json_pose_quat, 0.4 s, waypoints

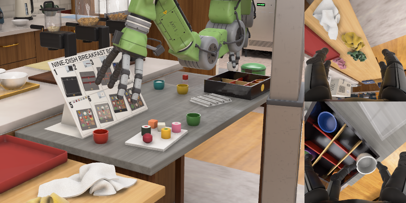R 193 -700 114, 2 -2 -100, 47 -88 3, 126, tips 18 -101 129, 18 104 128, -18 62 148, -18 -3 143. L 254 631 323, 27 26 -93, -69 72 0, 126, tips 18 74 147, 18 -74 147, -18 -74 147, -18 74 147. Base. Camera -207 1739 642, 30 -91 -28, -95 -31 0
{"right": {"position": [0.193, -0.700, 0.114], "rotation": [0.012, 0.971, 0.240, 0.007], "gripper": 0.126, "thumb": [0.018, -0.101, 0.129], "index": [0.018, 0.104, 0.128], "middle": [-0.018, 0.062, 0.148], "ring": [-0.018, -0.003, 0.143]}, "left": {"position": [0.254, 0.631, 0.323], "rotation": [0.178, -0.368, 0.910, 0.071], "gripper": 0.126, "thumb": [0.018, 0.074, 0.147], "index": [0.018, -0.074, 0.147], "middle": [-0.018, -0.074, 0.147], "ring": [-0.018, 0.074, 0.147]}, "base": [0.000, 0.000, 0.000]}

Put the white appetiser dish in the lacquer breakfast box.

{"right": {"position": [0.193, -0.701, 0.106], "rotation": [0.017, 0.972, 0.234, 0.002], "middle": [-0.018, 0.056, 0.149], "ring": [-0.018, 0.003, 0.140]}, "left": {"position": [0.254, 0.632, 0.323]}}
